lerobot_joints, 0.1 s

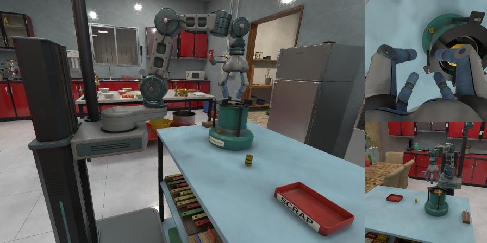R joints -10 33 5 95 1 80 -31, 544 -108 273, 0 0 -100, 99 13 0, 55, tips 0 -37 157, 37 0 157, 0 37 158, -37 0 157. Torso joints 579. Base. Camera 72 -758 374, 33 90 -29, 94 -34 2
{"j1.pos": -10.4, "j2.pos": 33.5, "j3.pos": 5.2, "j4.pos": 94.7, "j5.pos": 0.8, "j6.pos": 79.8, "j7.pos": -31.3, "grip.pos": 35, "thumb_x.pos": 0.0, "thumb_y.pos": -37.3, "thumb_z.pos": 157.4, "index_x.pos": 37.4, "index_y.pos": 0.0, "index_z.pos": 157.4, "middle_x.pos": 0.0, "middle_y.pos": 37.2, "middle_z.pos": 157.8, "ring_x.pos": -37.4, "ring_y.pos": 0.0, "ring_z.pos": 157.4, "t1.pos": 579.1, "forward.pos": 0.0, "left.pos": 0.0, "turn_left.pos": 0.0}

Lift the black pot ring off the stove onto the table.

{"j1.pos": -13.0, "j2.pos": 32.0, "j3.pos": 3.4, "j4.pos": 95.8, "j5.pos": -1.9, "j6.pos": 80.6, "j7.pos": -31.0, "grip.pos": 35, "thumb_x.pos": 0.0, "thumb_y.pos": -37.4, "thumb_z.pos": 157.4, "index_x.pos": 37.5, "index_y.pos": 0.0, "index_z.pos": 157.4, "middle_x.pos": 0.0, "middle_y.pos": 37.3, "middle_z.pos": 157.8, "ring_x.pos": -37.5, "ring_y.pos": 0.0, "ring_z.pos": 157.3, "t1.pos": 579.1, "forward.pos": 0.0, "left.pos": 0.0, "turn_left.pos": 0.0}
